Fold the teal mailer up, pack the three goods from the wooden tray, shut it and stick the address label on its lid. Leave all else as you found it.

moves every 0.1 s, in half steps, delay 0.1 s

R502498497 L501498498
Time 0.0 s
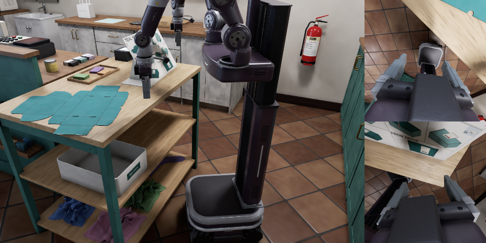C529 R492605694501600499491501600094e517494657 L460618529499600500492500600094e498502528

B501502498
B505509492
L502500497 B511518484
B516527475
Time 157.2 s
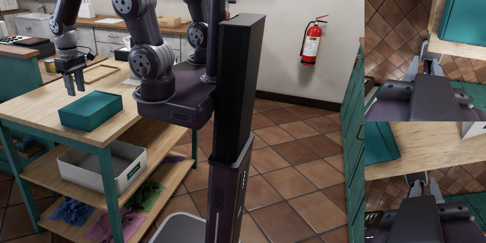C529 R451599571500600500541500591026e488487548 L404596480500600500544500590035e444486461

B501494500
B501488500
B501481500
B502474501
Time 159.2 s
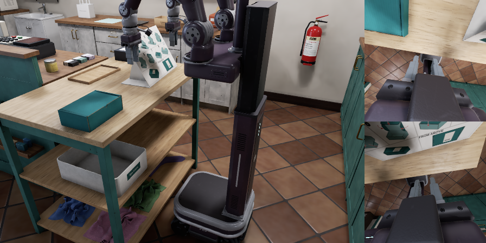C529 R488599665500600500539500592026e523487640 L442596574500600500543500590035e481486552

B505430501
B505433501
B505436502
B505440502
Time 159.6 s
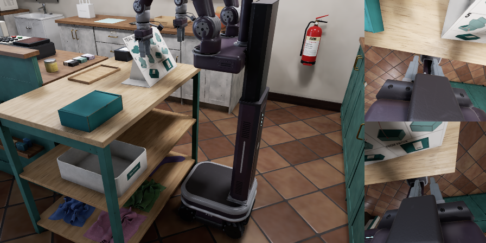C529 R499599696500600500539500592026e536487674 L454596605500600500542500591035e495486586

B504444501
B504449501
B503453501
B503459501
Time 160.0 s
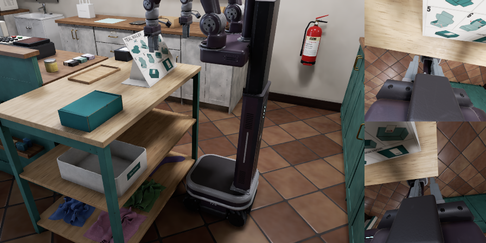C529 R506599715500600500538500592026e542487691 L461596623500600500542500591035e501486602

B503465501
B502471501
B502477501
B501484501
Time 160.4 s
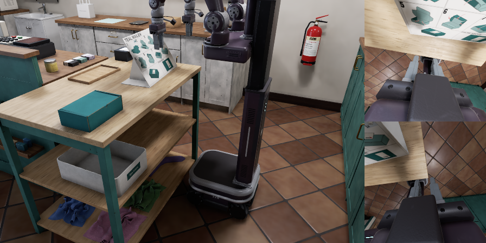C529 R511599728500600500538500592026e548487705 L466596636500600500542500591035e507486616

B501490500
hold
hold
hold
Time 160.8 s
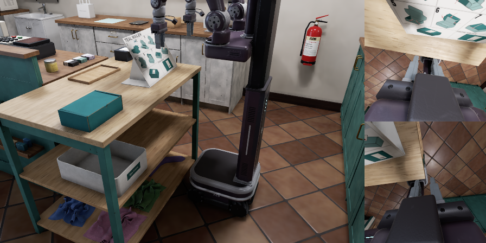C529 R512599732500600500538500592026e549487710 L467596640500600500542500591035e508486621

hold
hold
hold
R502500501
